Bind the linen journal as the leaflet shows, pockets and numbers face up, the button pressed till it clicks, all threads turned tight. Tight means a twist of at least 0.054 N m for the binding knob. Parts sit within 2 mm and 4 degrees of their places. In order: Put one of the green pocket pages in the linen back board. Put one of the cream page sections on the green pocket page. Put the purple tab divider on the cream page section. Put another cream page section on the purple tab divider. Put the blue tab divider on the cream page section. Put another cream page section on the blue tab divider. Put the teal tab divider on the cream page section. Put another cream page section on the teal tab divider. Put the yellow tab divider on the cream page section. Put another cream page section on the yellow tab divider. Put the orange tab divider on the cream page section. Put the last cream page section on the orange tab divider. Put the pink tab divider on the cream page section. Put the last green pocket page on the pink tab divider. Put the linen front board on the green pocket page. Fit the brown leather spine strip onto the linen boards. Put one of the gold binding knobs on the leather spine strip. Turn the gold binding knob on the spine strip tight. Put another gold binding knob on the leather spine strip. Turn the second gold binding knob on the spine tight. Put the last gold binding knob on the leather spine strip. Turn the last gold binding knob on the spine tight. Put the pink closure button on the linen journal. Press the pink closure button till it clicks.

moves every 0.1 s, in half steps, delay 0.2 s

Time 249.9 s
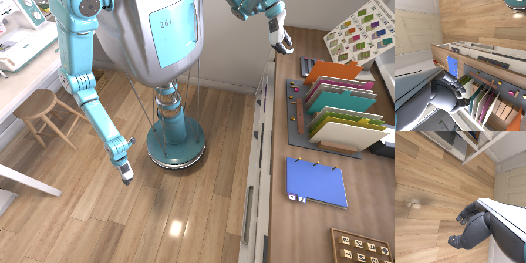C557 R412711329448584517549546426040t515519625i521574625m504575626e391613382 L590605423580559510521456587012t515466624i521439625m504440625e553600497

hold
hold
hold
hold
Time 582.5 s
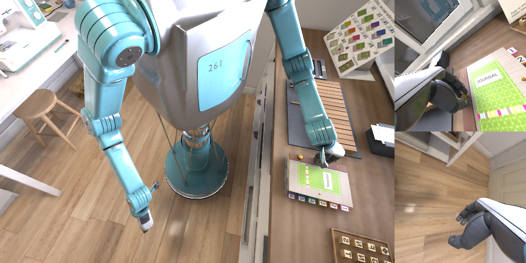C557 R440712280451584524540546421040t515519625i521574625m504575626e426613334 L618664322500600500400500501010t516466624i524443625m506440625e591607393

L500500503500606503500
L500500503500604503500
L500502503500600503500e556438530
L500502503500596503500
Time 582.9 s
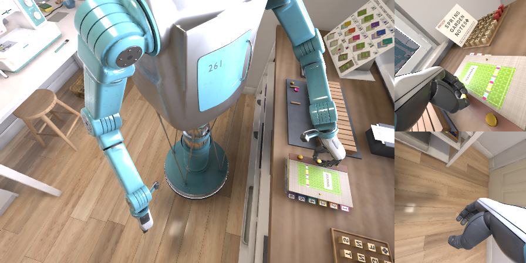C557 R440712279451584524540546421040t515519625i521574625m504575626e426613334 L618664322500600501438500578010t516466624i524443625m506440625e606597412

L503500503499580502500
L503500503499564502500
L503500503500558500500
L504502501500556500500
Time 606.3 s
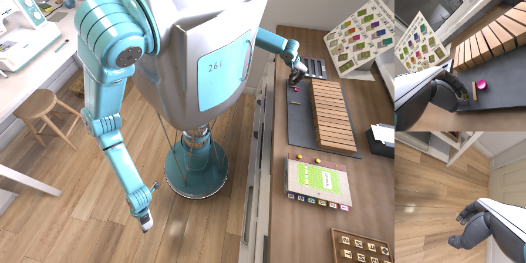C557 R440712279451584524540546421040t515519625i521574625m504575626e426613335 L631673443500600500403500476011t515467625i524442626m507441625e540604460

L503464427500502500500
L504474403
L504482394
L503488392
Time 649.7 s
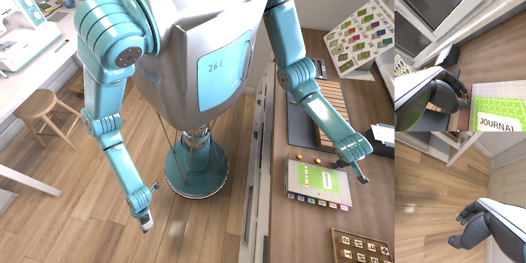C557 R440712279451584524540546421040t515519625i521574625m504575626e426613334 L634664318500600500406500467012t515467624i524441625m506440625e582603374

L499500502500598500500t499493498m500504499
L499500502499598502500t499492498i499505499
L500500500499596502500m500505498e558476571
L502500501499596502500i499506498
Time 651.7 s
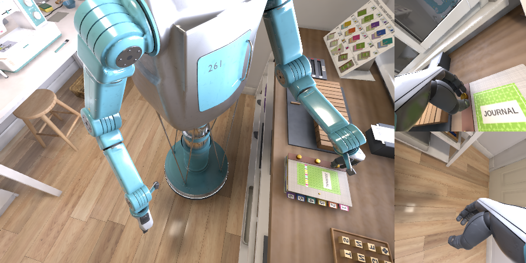C557 R440712279451584524540546421040t515519625i521574625m504575626e426613335 L634664318499600499403499475017t515468624i524437625m506437625e584607383

hold
L500500500
hold
hold
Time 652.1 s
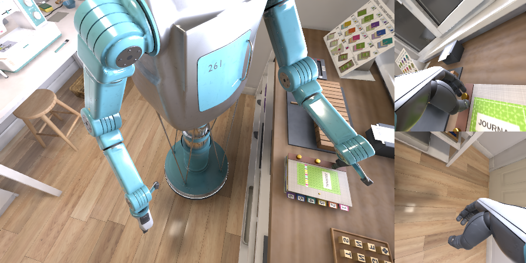C557 R440712280451584524540546421040t515519625i521574625m504575626e426613335 L634664318500600500413500451018t515469624i524437625m506437625e582601371

hold
L500500500500496500500t500498500i500502500m500503500
L500500500500492500500t500496500i500504500m500505500
hold
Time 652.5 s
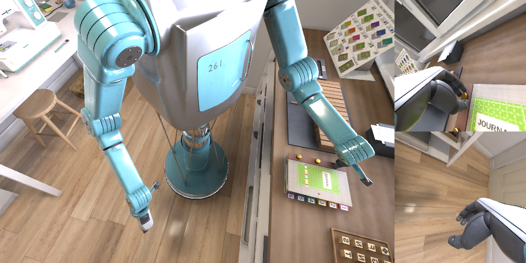C557 R440712279451584524540546421040t515519625i521574625m504575626e426613334 L634664318500600500413500450017t515469624i524437625m506437625e582601371

L501500498500506500500t500496500i500504500m500499500
L500500500500542500500t500499500i499500500m500502499
L500500500500578500500t501496498i499501499m500504498
L500500503500594500500t501492498i499503499m500507498
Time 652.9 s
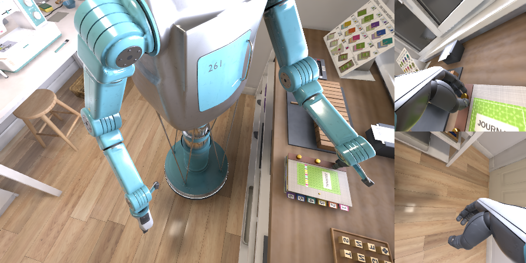C557 R440712279451584524540546421040t515519625i521574625m504575626e426613334 L634664318500600500409500460013t515467624i524440625m506438626e583603374

L499500502499596502500t500492497m500505498e536522602
L500500500499596502500
L500500500499598502500t497493498
L500500500499598502500
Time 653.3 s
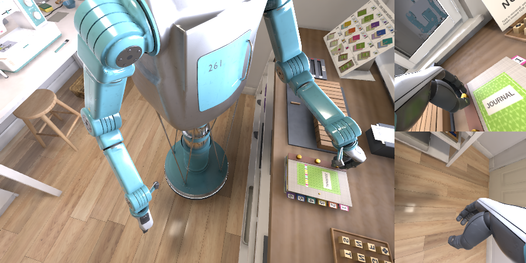C557 R440712279451584524540546421040t515519625i521574625m504575626e426613334 L634664318500600500404500529011t518466624i524439625m506441625e589609396

L500500500500596500500i499505498m500502499
L498500499500592500500
L499500502500588503500t499495498
L502500501499562502500t500498499i500503499
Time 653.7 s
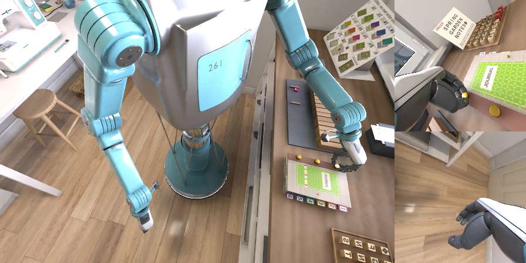C557 R440712279451584524540546421040t515519625i521574625m504575626e426613334 L634664318501600501447500585009t515465624i524438626m506443624e600603407

L502498501499528502500t501501500i500500501m500499500
L499500502502482501500t501502500i500499500m500498500
L497502500502440501500t500502500i500498500m500497500
L498500499500416500500t500502500
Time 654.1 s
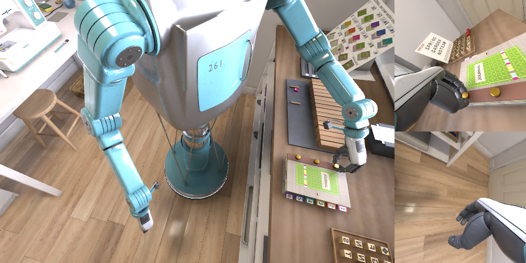C557 R440712279451584524540546421040t515519625i521574625m504575626e426613334 L634664318500600501467499594012t516466624i524436626m506443624e604599407

L501498498498406499500
L501498498498400499500i500501500m500498501e445536453
L501500498501398498500i500501500
L501500498501400498500
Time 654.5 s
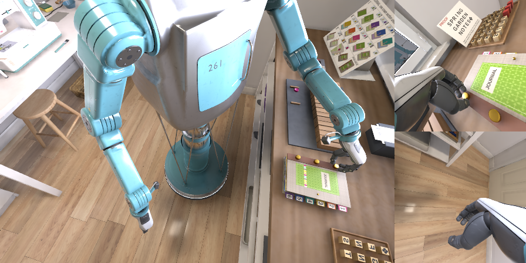C557 R440712279451584524540546421040t515519625i521574625m504575626e426613334 L634664318499600500421499562016t515468624i524435626m506440624e596606405

L501498498501400498500t501499500
L501498498501400498500
L501498498503400497500t502497500
L500498497503420497500t501500500i500507499m500504500
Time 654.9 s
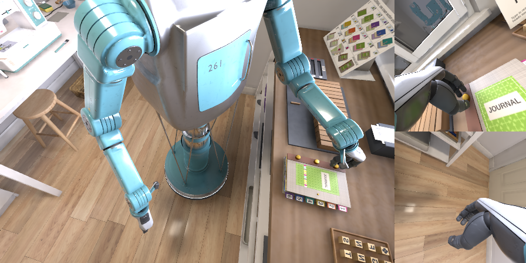C557 R440712280451584524540546421040t515519625i521574625m504575626e426613335 L634664318498600500400498492018t514470624i524436626m506439625e586609388

L500496497501456498500m500504501
L502498501501482498500i500506500
Li500505500m500504500
L500500500501522498500i500505500m500505500
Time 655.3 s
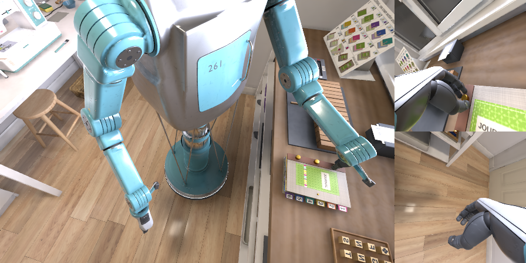C557 R440712279451584524540546421040t515519625i521574625m504575626e426613334 L634664318499600500415499447015t514472624i524442625m506442625e582600370

L500500500500562500500i499506500m500505500e512544577
L500500503500590500500t501496499i499501499m500501499
L499502502500598500500t500492498i499502498m500501498
L499502502499598502500t500488497i499504497m500501498
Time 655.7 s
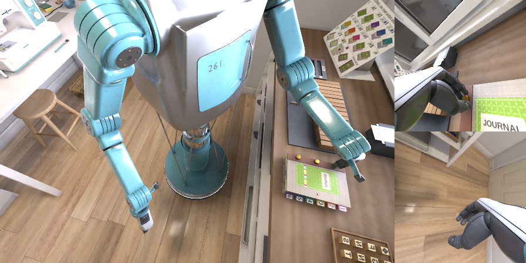C557 R440712279451584524540546421040t515519625i521574625m504575626e426613334 L634664318500600500403500475012t515473625i524445626m506446626e583604377

L499500502499598502500m500502499e546498592
L499500502499600502500t499492498i498507498m500502499
L500500503499600502500i498509497
L500500503499596502500i498509497
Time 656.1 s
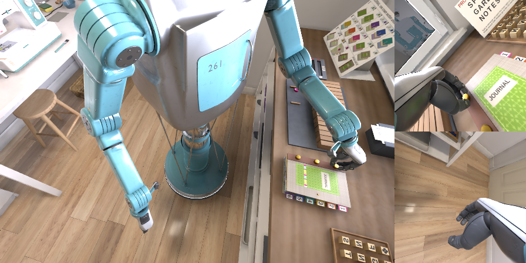C557 R440712279451584524540546421040t515519625i521574625m504575626e426613334 L634664318500600501411500546009t516469624i525442626m506447624e590609397

L499502502500592503500
L502500501499578502500t500497499i498506498
L502498501499546502500t500499500i499501500
L500500503499506502500t500501500i500499500m500499500
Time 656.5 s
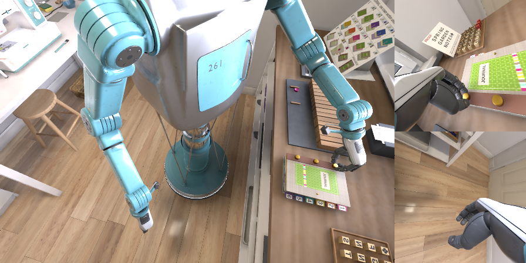C557 R440712279451584524540546421040t515519625i521574625m504575626e426613334 L634664318500600501462499592008t515468624i525441626m506449623e602601407

L499502502502462501500t500502500i500499500m500497500
L499502502500430500500t500502500i500499500
L501500498500412500500t500502500i500499500m500497501
L501500498498412499500t500501500i500498500m500497501
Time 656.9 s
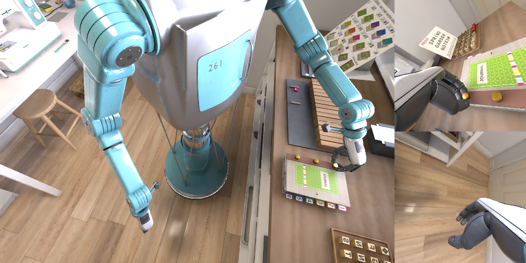C557 R440712279451584524540546421040t515519625i521574625m504575626e426613334 L634664318500600501456499590012t515469624i525439627m506447623e604599407

L501500498498442499500t500499500i500498499m500497500
Lt500498500i500498499m500497500
L503500500501494498500
Lt501497500
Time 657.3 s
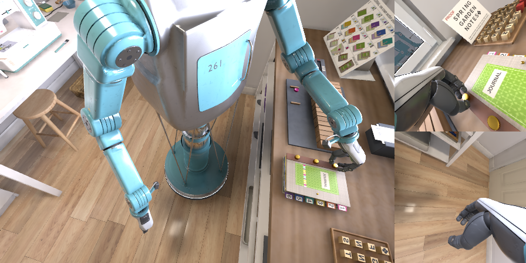C557 R440712279451584524540546421040t515519625i521574625m504575626e426613334 L634664318499600500419500558016t515471624i525437626m506443624e594607403

hold
Lt501497499
Lt501496499
Lt500502500i499494500m500492501
Lt500506500i499493500m500489501
Lt500507500m500490501
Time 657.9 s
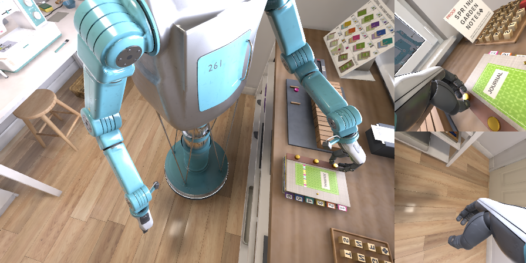C557 R440712280451584524540546421040t515519625i521574625m504575626e426613334 L634664318500600500418500557016t515470624i525436626m506442624e594607402

hold
Lt500502500
Lm500499500
L500492500
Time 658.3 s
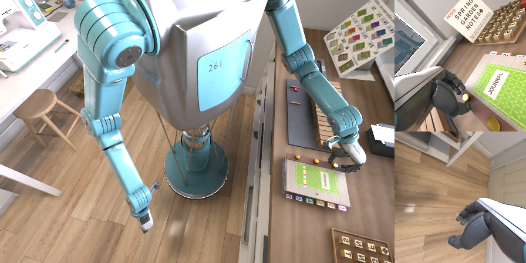C557 R440712279451584524540546421040t515519625i521574625m504575626e426613334 L634664318500600500418500557032t515477624i524429626m506431625e594607402

L500480500
L502474504
L507474511
L513482519
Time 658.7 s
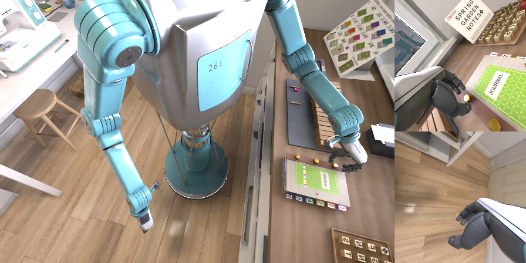C557 R440712279451584524540546421040t515519625i521574625m504575626e426613334 L634662318500600500418500557033t515477624i524429626m506430625e594607403

L518492525e517492524
L514498521
hold
hold
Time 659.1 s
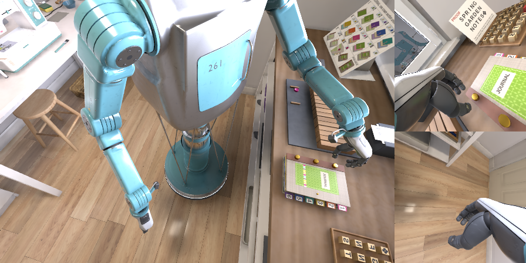C557 R440712279451584524540546421040t515519625i521574625m504575626e426613334 L637658322500600500418500557033t515477624i524429626m506430625e597606406

L500500500
hold
L494502492i500502499
L478504477t500496499i499504499m500502499
L472508472t500498500i500503500m500502500
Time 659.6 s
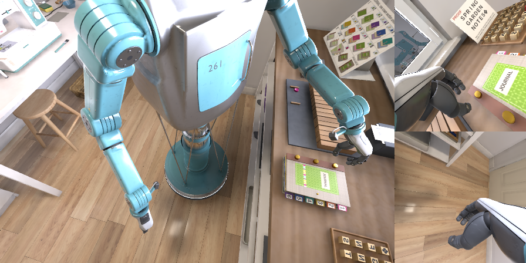C557 R440712279451584524540546421040t515519625i521574625m504575626e426613335 L638658323500600500418500557033t515477624i524429626m506430625e598605408

L478516479i500500501m501500500
L489522491t500496500i500501500m500502500
L494526498t500501501i500501500m500499501
L498520499t500498500i500503499m500502500
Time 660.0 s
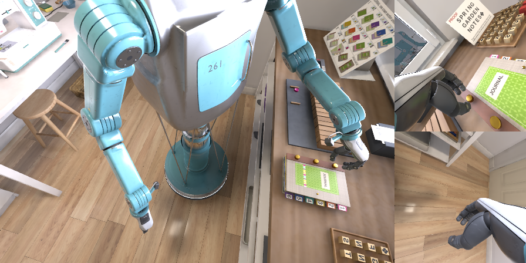C557 R439712279451584524540546421040t515519625i521574625m504575626e426613335 L633660318500600500418500557029t515475624i524432625m506431625e595607404

Lt500500501i500501500m500501500
L500502500t500499500i500499500m500501500
hold
Li500499500
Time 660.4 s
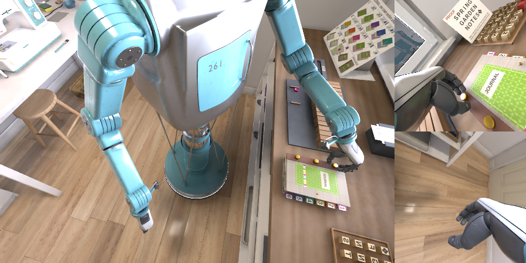C557 R440712279451584524540546421040t515519625i521574625m504575626e426613335 L632664318500600500418500557026t515474624i524434625m506432625e594608403

L500500500500498500500t500495500i500504500m500505500
L500500500500494500500
Lt500495500i500504500m500505500
Lt500495500i500505500m500505500
Lt500496500m500501500
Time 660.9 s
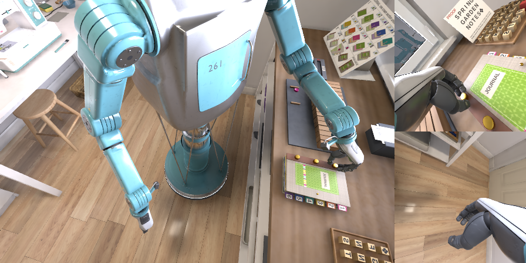C557 R440712279451584524540546421040t515519625i521574625m504575626e426613335 L632664318500600500416500555018t515469625i524436625m506437625e593608402

Lt500496500i500505500
Lt500498499i500501500m500503499
Lt501492497i499504499m500506498
Lt501488496i499505498m500508497
hold
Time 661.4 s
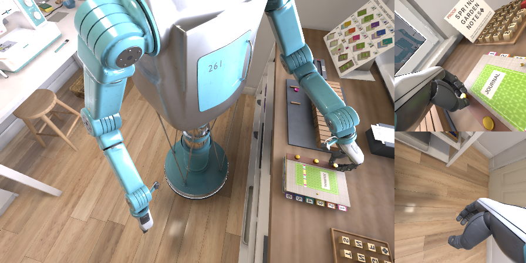C557 R440712279451584524540546421040t515519625i521574625m504575626e426613335 L632664318500600500416500555011t515465624i524440626m507439625e593608402

Li499506498
L500500500500516500500
L500500500500542500500
L500500500500560500500
L500500500499566502500
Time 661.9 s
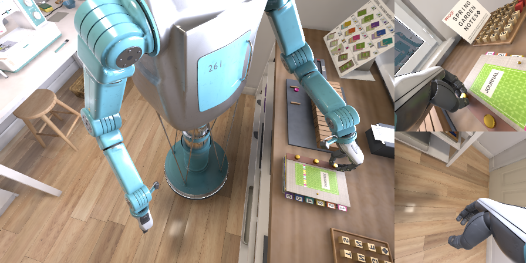C557 R440712279451584524540546421040t515519625i521574625m504575626e426613335 L632664318500600501425500566010t516465624i524440625m507439625e596607405

L500500500500566503500
L497500500502566501500
L500500500500552500500t496490496
L502500501499526502500
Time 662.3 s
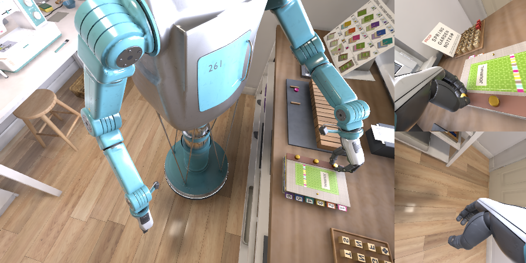C557 R440712279451584524540546421040t515519625i521574625m504575626e426613335 L632664318500600501466499594009t519464624i524441625m507440625e604599408

hold
Lt495488496
Lt495486495i499505498m499507497
L500500500500502500500t497493498i499503499m500504499
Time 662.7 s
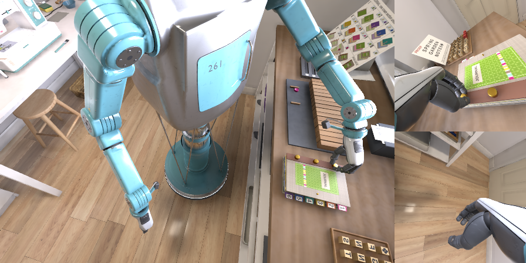C557 R440712279451584524540546421040t515519625i521574625m504575626e426613335 L633664318500600500477500597009t519464624i524441625m507440625e606598407

L500500500500506500500t500501500i500501500m501500500
L500500500500488500500i500499500m501499500
L497500500500454500500t500502500i500498500m500498500
L497500500500428500500i500498500m500498500
L498500499500412500500
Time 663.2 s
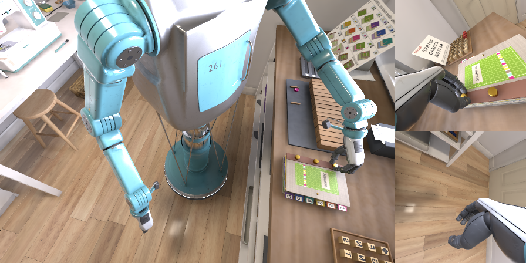C557 R440712279451584524540546421040t515519625i521574625m504575626e426613335 L633664318500600500470500595012t520466624i524440625m507439625e604600408

L500500500501410498500
L500500500500440497500
L500500500m500501499
hold
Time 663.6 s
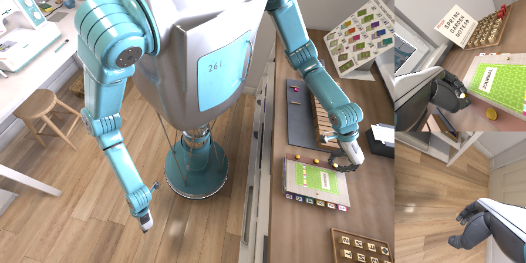C557 R440712279451584524540546421040t515519625i521574625m504575626e426613335 L632664318499600500425499566015t519467624i524438625m507436626e596606404

hold
L500500500500496500500t496499500m499502500
L500500500500492500500t496497500m500504500
Le503496497
